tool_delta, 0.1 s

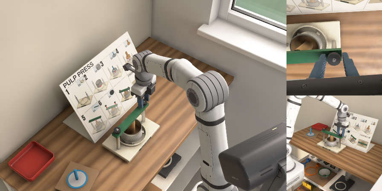R 10 1111 969, 0 100 0, 57 0 82, 35. Base. Camera 2061, 1 74 67, 100 -1 0

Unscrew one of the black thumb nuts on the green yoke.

R500500500500500523484 B500500500
